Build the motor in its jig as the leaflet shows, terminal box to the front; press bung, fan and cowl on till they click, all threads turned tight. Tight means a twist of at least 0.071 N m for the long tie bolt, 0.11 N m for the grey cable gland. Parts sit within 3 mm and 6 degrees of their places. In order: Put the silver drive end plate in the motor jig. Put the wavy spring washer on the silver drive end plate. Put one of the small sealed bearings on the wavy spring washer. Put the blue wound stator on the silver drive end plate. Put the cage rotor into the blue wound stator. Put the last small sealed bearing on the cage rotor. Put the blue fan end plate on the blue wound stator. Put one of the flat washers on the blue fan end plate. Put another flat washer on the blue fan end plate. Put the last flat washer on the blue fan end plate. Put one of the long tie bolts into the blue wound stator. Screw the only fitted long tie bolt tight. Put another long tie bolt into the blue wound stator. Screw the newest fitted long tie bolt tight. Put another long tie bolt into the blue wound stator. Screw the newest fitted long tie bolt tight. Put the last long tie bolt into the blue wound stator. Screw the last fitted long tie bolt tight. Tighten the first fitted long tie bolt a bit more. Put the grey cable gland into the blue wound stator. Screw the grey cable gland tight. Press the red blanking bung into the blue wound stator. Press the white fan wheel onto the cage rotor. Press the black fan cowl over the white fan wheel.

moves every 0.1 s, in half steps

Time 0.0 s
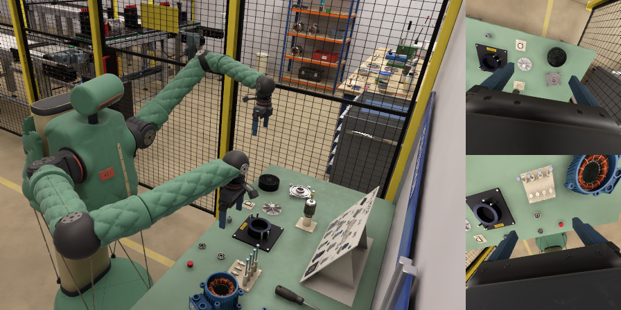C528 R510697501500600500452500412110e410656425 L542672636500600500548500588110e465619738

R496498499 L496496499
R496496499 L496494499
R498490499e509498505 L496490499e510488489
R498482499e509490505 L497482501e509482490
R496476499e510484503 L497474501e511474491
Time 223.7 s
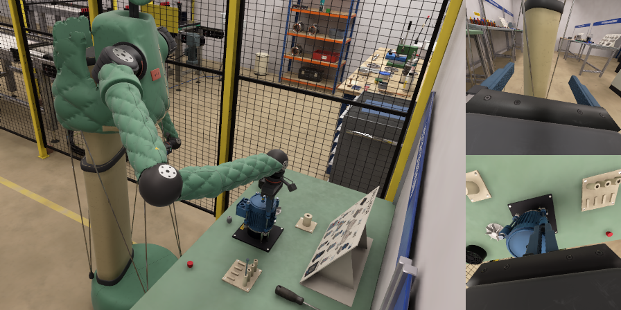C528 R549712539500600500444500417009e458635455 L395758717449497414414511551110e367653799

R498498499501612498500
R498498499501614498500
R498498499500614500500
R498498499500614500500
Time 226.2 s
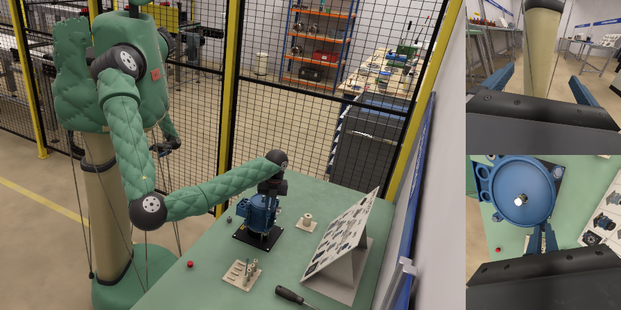C528 R549713539500600500600500496009e447667466 L395758717449496414415511551110e368653799

R498498499500490500509
R498498499500452500500
R498498499500408500500
R499496497500388500500
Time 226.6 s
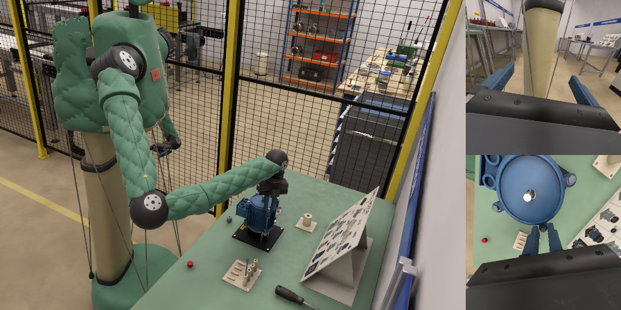C528 R549713539500600500595501530018e448664465 L395758717449496414414511551110e367653799

R497498497500382500500
R496498499502382501500
R496496499502378501500
R497496497500382500500
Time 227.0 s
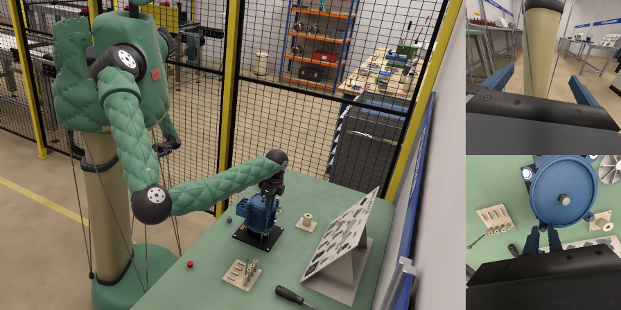C528 R549713539499600500539501592018e451656461 L395758717449496414415511551110e367653799

R499498497500384500500
R498498499502384501500
R498496499502386501500
R497496497502388501500e512466489
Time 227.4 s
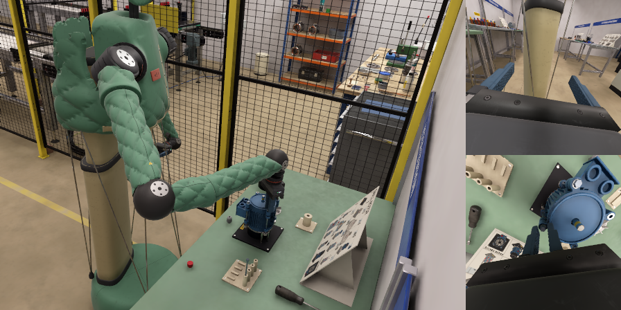C528 R549713539499600499457500590018e453650458 L395758717449496414415511551110e367653799

R499496497503388499500
R499498497501388498500
R497498501500384500500
R498496499500386500500
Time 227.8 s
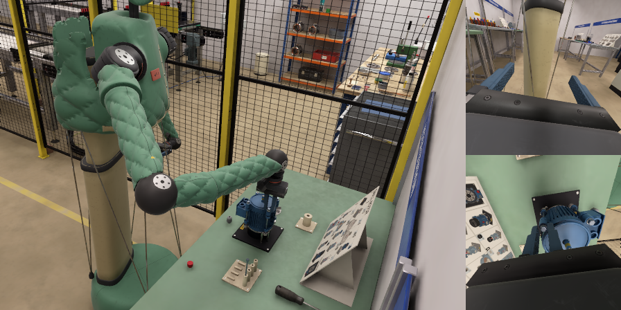C528 R549712539500600499405500530018e455643457 L395758717449496414414511551110e367653799

R498498499502386501500
R497498497500388500500
R497498497500388500500
R498496499500384500500
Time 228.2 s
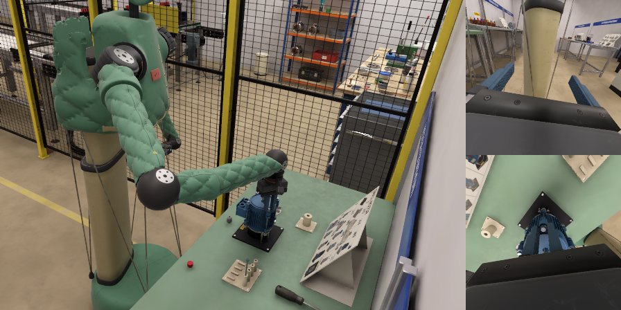C528 R549712539500600500414500449018e456638455 L395758717449496414415511551110e367653799

R498498499500388500500
R498496499500386500500
R498498499502388501500
R498498499502386501500
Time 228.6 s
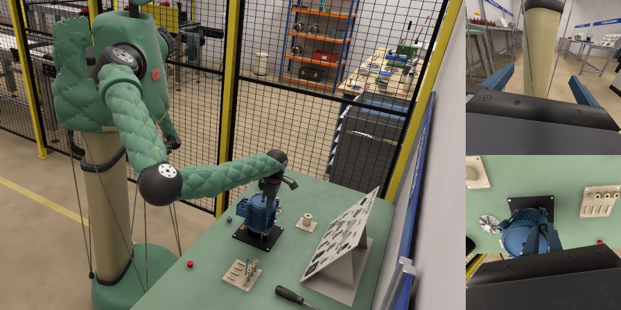C528 R549712539500600500478500402018e458634454 L395758717449496414415511551110e367653799

R496498499500384500500e515474499
R498496499500396500500
R498496499500436500500
R496498499500478500482
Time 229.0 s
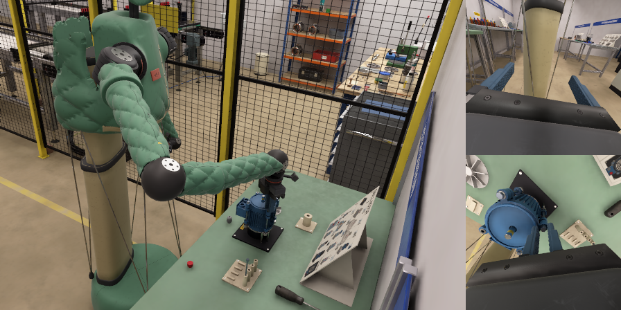C528 R549712539500600500546500411018e460630454 L395758717449496414415511551110e367653799

hold
R498498499500510500500
R498498499500550500500
R498498499500592500500
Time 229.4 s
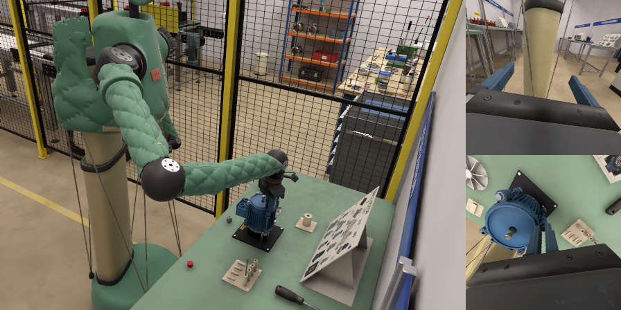C528 R549712539500600500533500406009e460631454 L395758717449497414415511551110e367653799

R498498499500610500500
R498498499500612500500
R498498499500614500500
R498498499500614500500
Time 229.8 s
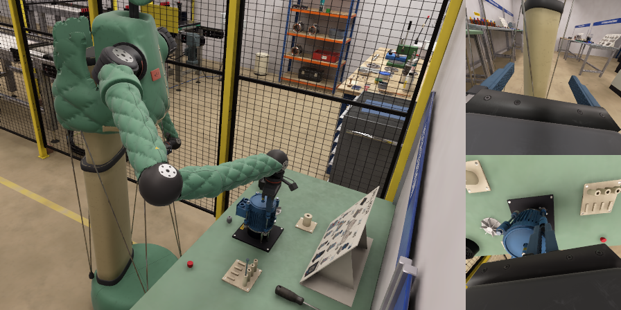C528 R549713539500600500454500411009e458635455 L395758717449496414415511551110e367653799

R498498499500614500500
R498498499500614500500
R498498499498612499500
R498498499498614499500
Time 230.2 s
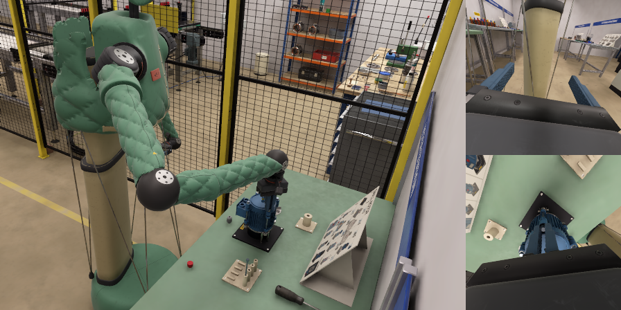C528 R549713539500600500403500474009e456640456 L395758717449497414415511551110e367653799

R498498499501614498500e496520507
R498498499501614498500
R498498499500614500500
R498498499500614500500
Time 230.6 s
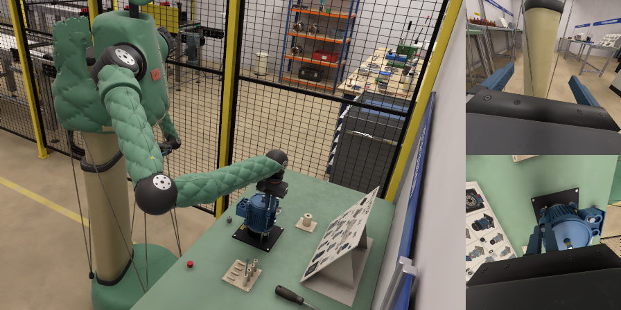C528 R549713539500600500416500554009e454645457 L395758717449497414414511551110e367653799

R498498499500612500500
R498498499500614500500
R498498499498616499500
R498498499498612499500
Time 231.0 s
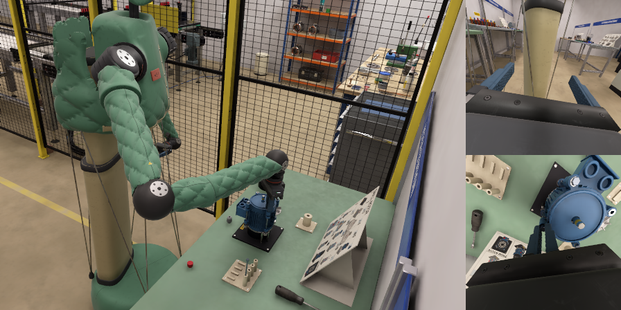C528 R549713539499600500483500599009e452651459 L395758717449497414414511551110e367653799

R498498499501614498500
R498498499501612498500
R498498499500612500500
R498498499500616500500
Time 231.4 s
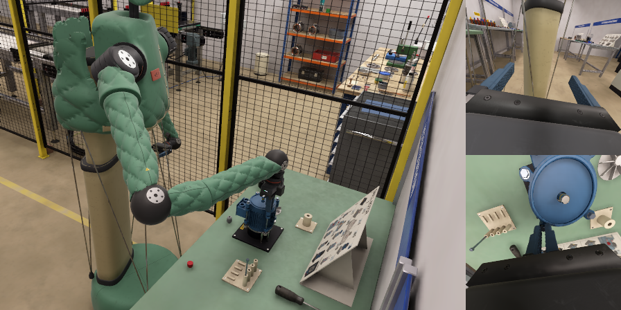C528 R549713539500600500561500579009e450658462 L395758717449497414414511551110e367653799

R498498499500620500500
R498498499500620500500e494534519
R498498499500610500500
R498498499500568500500
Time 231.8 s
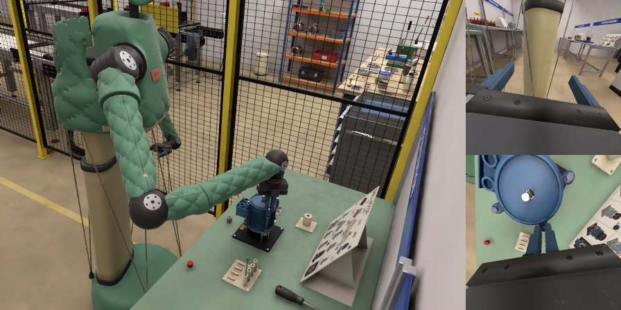C528 R549713539500600500600500506009e447665465 L395758717449496414415511551110e367653799

hold
R498498499500504500500
hold
hold
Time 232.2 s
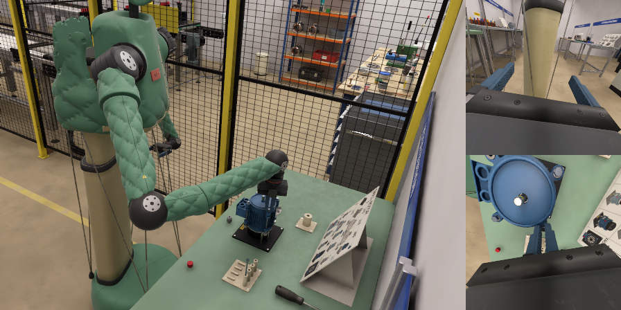C528 R549713539500600500600500496009e447666466 L395758717449496414415511551110e368653799

R498498499500498500510
R498498499500490500509
R498498499500452500500
R498496499500408500500
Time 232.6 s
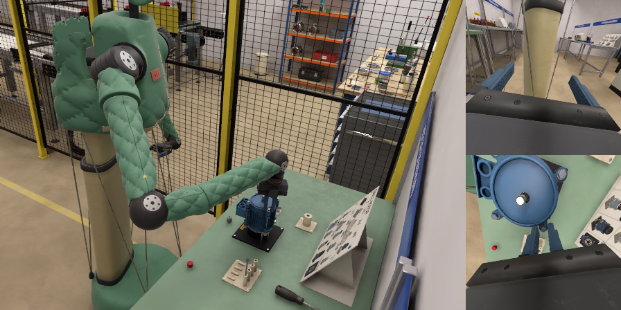C528 R549713539499600500600501510018e448665465 L395758717449496414414511551110e367653799

R499496497500384500500
R497496497500382500500
R496498499502382501500
R496498499502386501500
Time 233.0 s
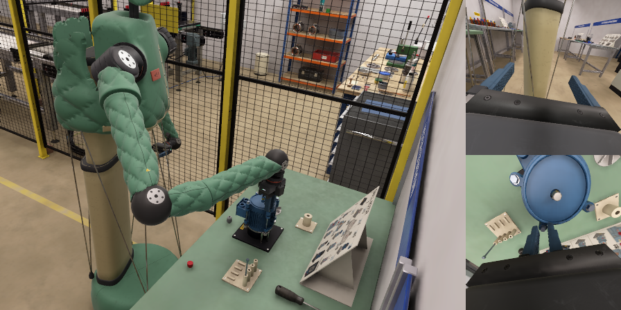C528 R549713539499600499559501581018e450657461 L395758717449496414415511551110e368653799

R499496497503386499500
R498496499500386500500
R498498499500388500500
R499496497500388500500
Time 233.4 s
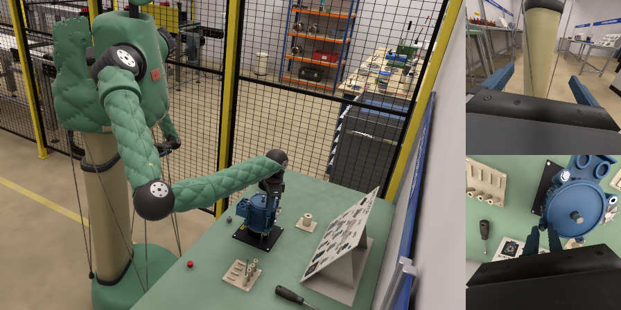C528 R549713539500600499479501598018e453651459 L395758717449496414414511551110e367653799

R497498497502386501500
R498496499502384501500
R498498499500388500500
R498498499500388500500
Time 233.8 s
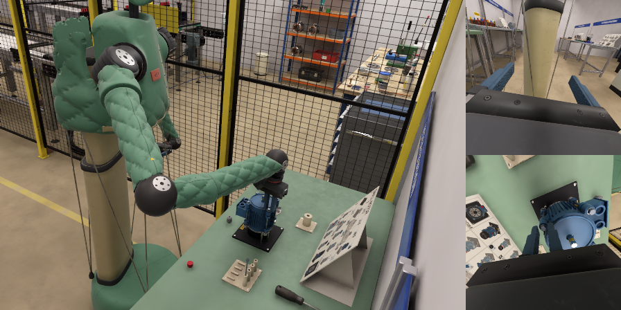C528 R549713539500600499414500551018e455645457 L395758717449496414415511551110e367653799

R498498499502386501500
R496496499502386501500
R497496497500386500500
R497498497500388500500e512472495
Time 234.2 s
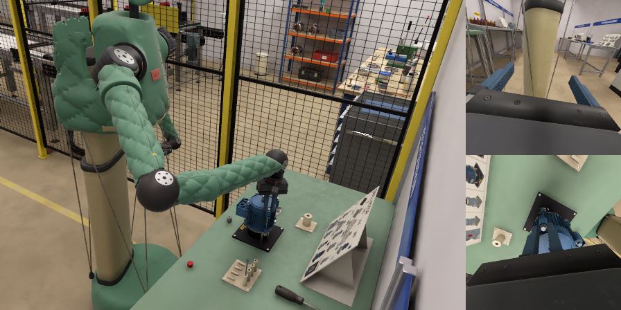C528 R549713539500600499405500470018e456640456 L395758717449496414415511551110e367653799

R498496499502388501500
R498498499502388501500
R498498499500388500500
R498498499500388500500
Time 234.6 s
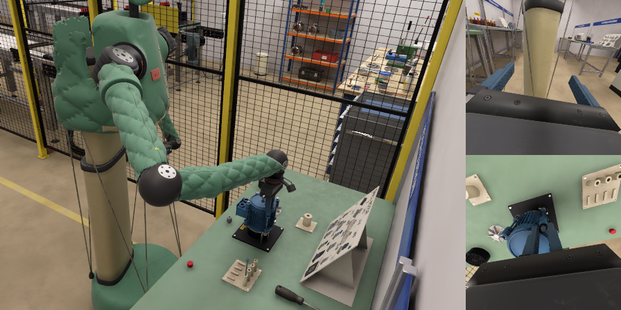C528 R549713539500600500458500409018e458635455 L395758717449496414414511551110e367653799

R498496499500388500500
R496498499500386500500
R498496499500394500500
R498498499502432501500
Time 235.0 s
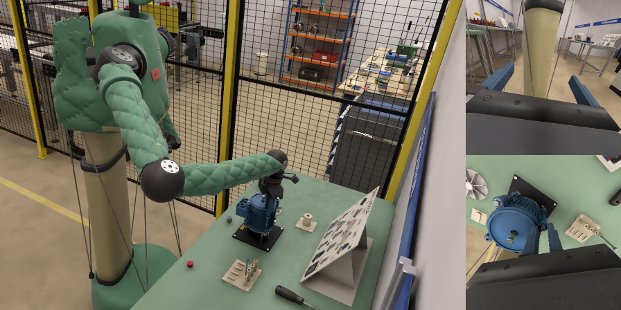C528 R549713539500600500536500407018e460631454 L395758717449496414415511551110e367653799

R498498499500474500482
hold
R498498499500508500500
R498498499500546500500
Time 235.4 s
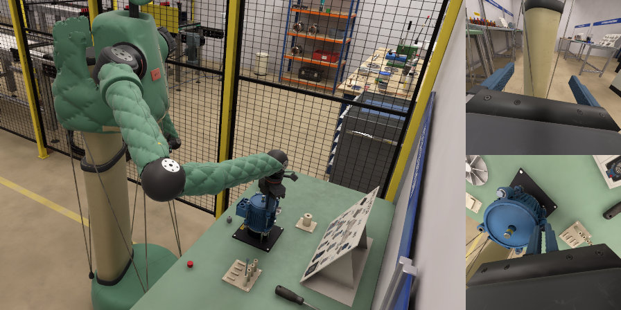C528 R549713539500600500545500411009e460631454 L395758717449496414415511551110e367653799

R498498499500588500500
R498498499500610500500e497516503
R498498499501614498500
R498498499501612498500
